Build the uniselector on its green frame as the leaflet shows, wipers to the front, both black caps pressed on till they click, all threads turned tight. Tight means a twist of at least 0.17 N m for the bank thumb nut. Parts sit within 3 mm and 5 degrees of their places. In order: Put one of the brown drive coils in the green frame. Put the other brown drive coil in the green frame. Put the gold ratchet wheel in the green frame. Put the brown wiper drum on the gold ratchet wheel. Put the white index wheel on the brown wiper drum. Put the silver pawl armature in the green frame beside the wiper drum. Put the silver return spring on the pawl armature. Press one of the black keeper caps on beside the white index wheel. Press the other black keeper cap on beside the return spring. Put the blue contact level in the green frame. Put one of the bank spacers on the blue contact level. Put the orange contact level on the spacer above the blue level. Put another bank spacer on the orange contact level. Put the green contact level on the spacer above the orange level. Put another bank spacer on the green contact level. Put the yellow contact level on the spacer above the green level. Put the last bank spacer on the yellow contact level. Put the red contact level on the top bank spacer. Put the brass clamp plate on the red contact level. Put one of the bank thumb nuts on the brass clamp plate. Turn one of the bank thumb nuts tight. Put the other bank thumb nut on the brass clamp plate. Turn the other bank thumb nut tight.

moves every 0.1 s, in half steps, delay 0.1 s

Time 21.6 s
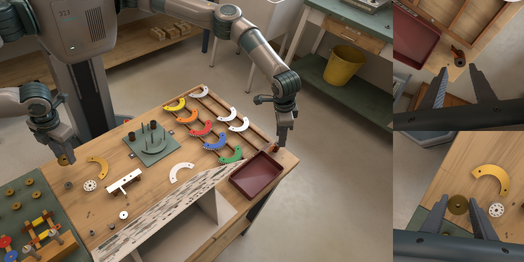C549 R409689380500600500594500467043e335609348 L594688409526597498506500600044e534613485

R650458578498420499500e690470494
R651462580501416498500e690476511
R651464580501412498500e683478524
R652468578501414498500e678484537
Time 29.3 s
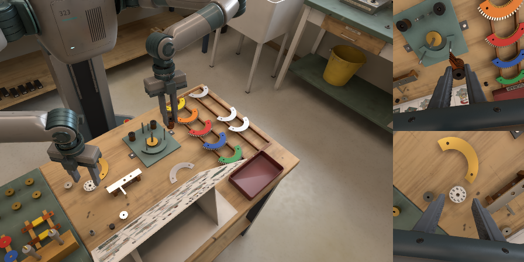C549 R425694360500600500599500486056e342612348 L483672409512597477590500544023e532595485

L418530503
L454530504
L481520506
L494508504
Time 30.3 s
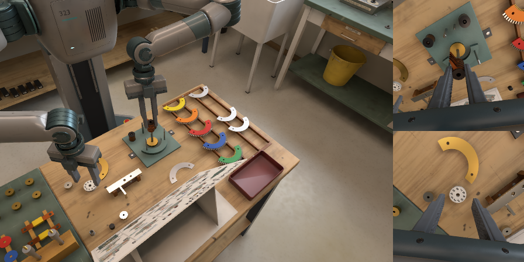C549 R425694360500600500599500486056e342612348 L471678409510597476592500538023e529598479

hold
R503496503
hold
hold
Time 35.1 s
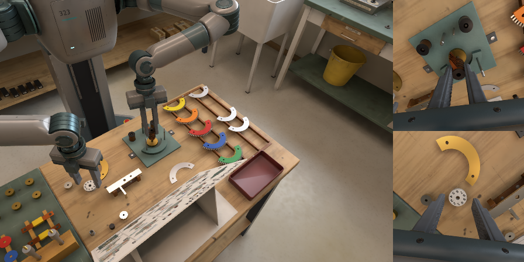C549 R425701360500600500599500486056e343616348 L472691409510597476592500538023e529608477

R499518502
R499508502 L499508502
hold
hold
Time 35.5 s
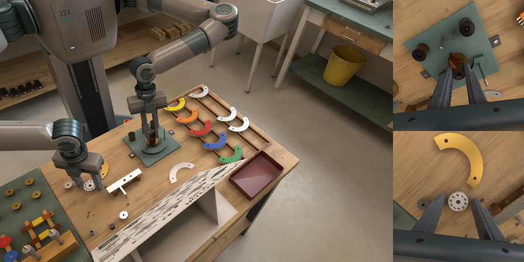C549 R425704360500600500599500486056e343617348 L472695409510597476592500538023e529609477

hold
L499498502
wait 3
R499496502500500500476 L499498502500500500512
hold
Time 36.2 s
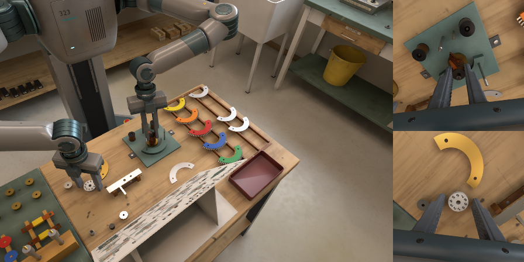C549 R425704360500600500599500486055e343618348 L472695409510597476592500538026e529609477

hold
R501498503
L501498503
R501498503500500500492 L501488503
L501474503
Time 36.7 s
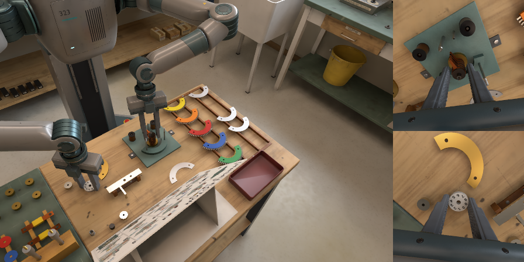C549 R425704360500600500599500486039e343617348 L472695409510597476592500538035e529609477

L501446503
R499496504 L503422503500498500500
R499484504 L531410503502478501500
R499466504 L570416503506450502500
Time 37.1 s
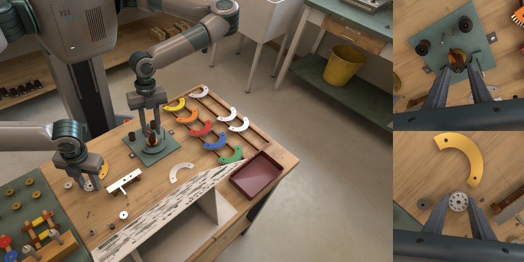C549 R425704360500600500599500486039e343617348 L472686409510597476592500539035e529602478

R504444506 L611442495509420505500
R512426513500498500500 L638472485511396511500
R535420537499486502500 L646500476510380514500e508510512
R564424569499472502500 L643518466507372515500e501522496
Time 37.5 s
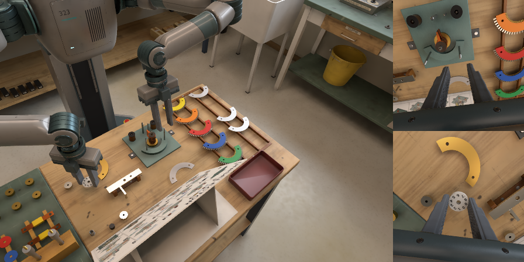C549 R426695361501600500599499487039e344613348 L490677407515598487565500576035e532599483

R589432598499454502500 L635528454505370515500e493530480
R605440614500442500500 L628536443503370516500e485538467
R612446623500432500500 L621542428498372516500e476546455
R615450626501428498500 L613548416494376515500e466556438
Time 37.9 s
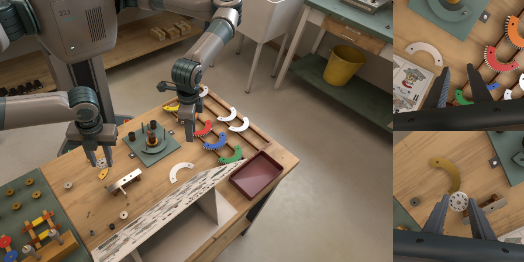C549 R441684376500600500599500513039e364607349 L513682399509600501495500600035e530604479

R615456626500428500500 L595550412494394511500
R615464626500432500500e653480547 L573552414493414508500
R608478617501440498500e644486554 L547546432494444504500
R593496605501452498500 L524538453496470500500
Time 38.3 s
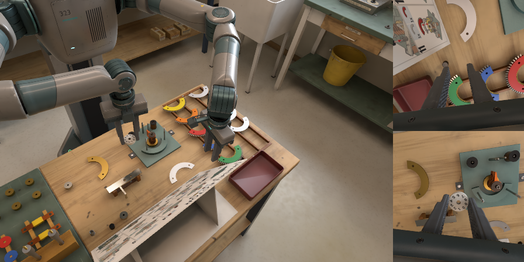C549 R460678397500600499586501552039e390603356 L529690385500600502439499580035e522613467

R566514576501468498500 L509524476496488499500
R538526546501482498500 L500512489
R516524519
hold
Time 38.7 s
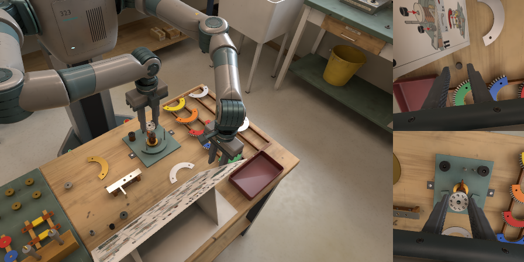C549 R471680409500600500575500567039e402605361 L531694380500600500432500574035e520615464

hold
hold
hold
hold
hold
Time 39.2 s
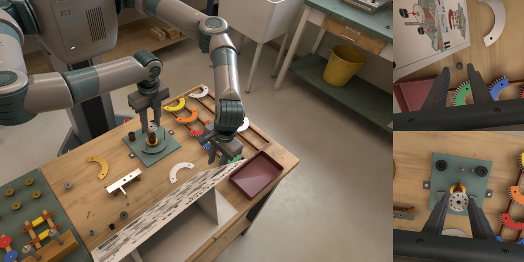C549 R471681409500600500574500567039e402605361 L531694380500600500433500574035e520615464

hold
R497498501 L497496501
hold
hold
R497498501
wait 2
R497500501
R498504499
R500510500
R500512500
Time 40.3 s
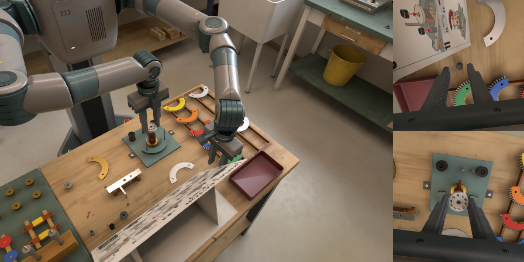C549 R471682409500600500574500567039e402606361 L531694380500600500433500574035e520615464

R500512500
R500512500
R499512502
R499514502
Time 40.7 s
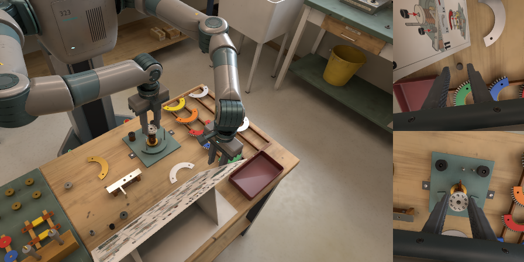C549 R471684409500600500574500567039e402607361 L531694380500600500433500574035e520615464

R499514502
R499514502
R497512501
R497512501
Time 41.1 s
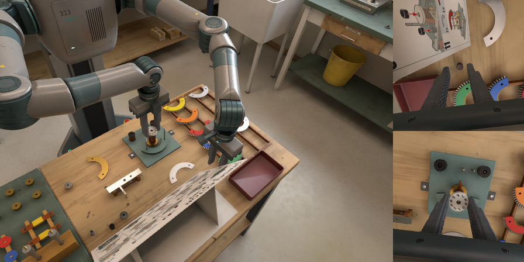C549 R471687409500600500574500567039e402609361 L531694380500600500433500574035e520615464

R497512501
R499512502
R499510502
hold
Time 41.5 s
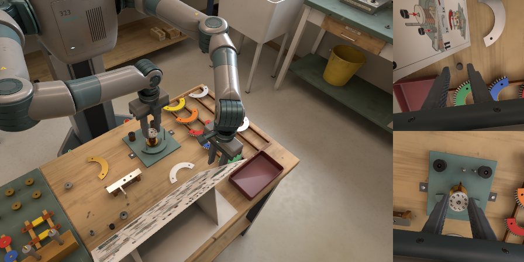C549 R471689409501600500574500567039e402610361 L531694380500600500433500574035e520615464

R497502501
hold
hold
R497498501500500500510
hold
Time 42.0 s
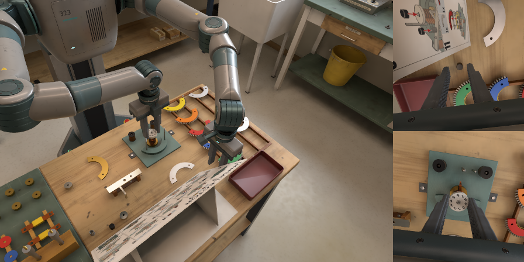C549 R471690409501600500574500567043e402611361 L531694380500600500433500574035e520615464

hold
hold
R499494502
R499478502
R498460499
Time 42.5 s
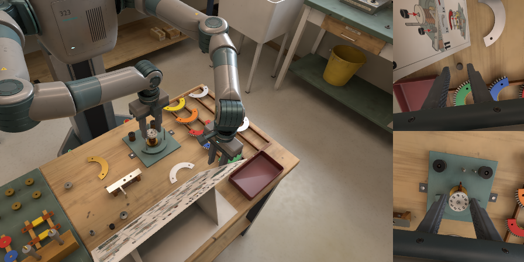C549 R471689409500600500574500567049e402610361 L531694380500600500433500574035e520615464

R495440492
R487438472500500500540
R473452434500500500540
R458474397500500500540 L497498501
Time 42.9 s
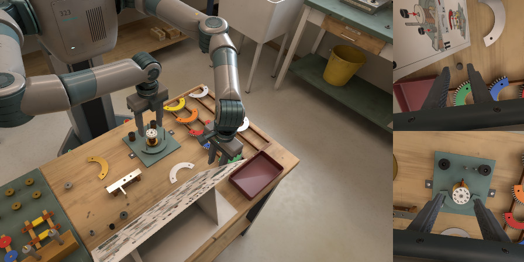C549 R470680405500600500574500567089e398605359 L531694380500600500433500574035e520615464

R445492366500500500539e404498460
R440506353
R439518349
R443528357
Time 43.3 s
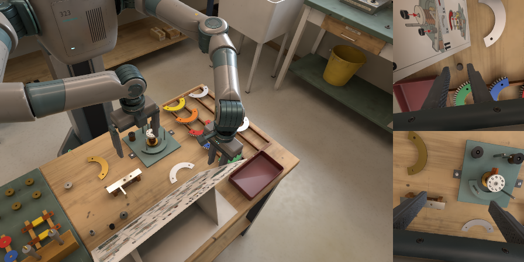C549 R461680381501600500574499567128e381606352 L531694380500600500433500574035e520616464

R450544377
R462550407
R476550444
R488538474
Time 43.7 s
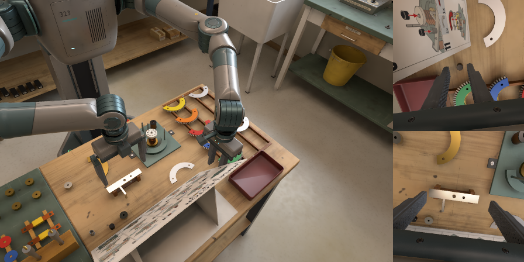C549 R454688364500600501574499567128e370611349 L531694380500600500433500574035e520616464

hold
R500508500
L499498504
hold
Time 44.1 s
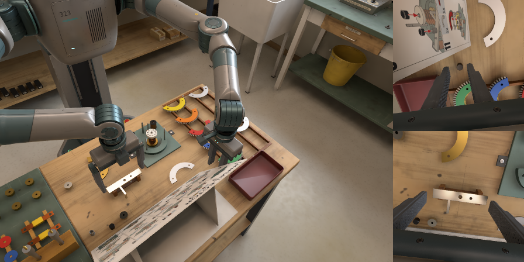C549 R453691362500600500574500567128e370613349 L531694380500600500433500574035e520616464

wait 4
R500496504
hold
hold
hold
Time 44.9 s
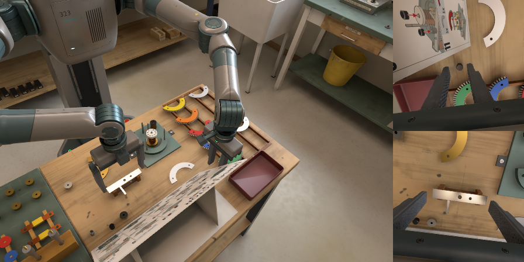C549 R454691363500600500574500567128e370612349 L531694380500600500433500574035e520616464

R500512504
R502526507
R502536507
R502534505
R501522503
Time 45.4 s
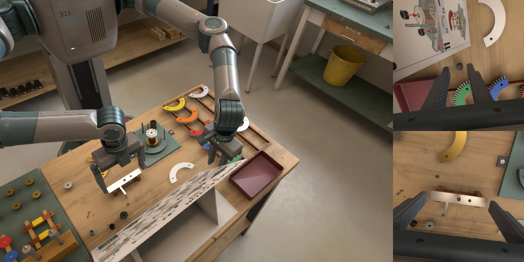C549 R454695363500600500574500567128e371615349 L531694380500600500433500574035e520616464

hold
hold
hold
R499498502500500500490
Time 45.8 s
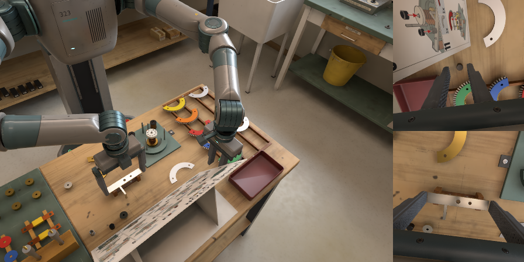C549 R454697363500600500574500567128e371616349 L531694380500600500433500574035e520616464

hold
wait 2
R499496502500500500493
R499484502500500500504
R499468502e504482500
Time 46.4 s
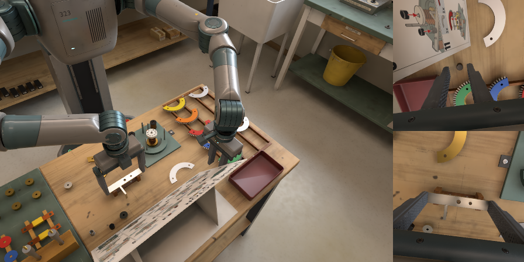C549 R454697363500600500574500567123e371616349 L531694380500600500433500574035e520616464

R500436504e502462501
R501412513
R505400543
R507406577
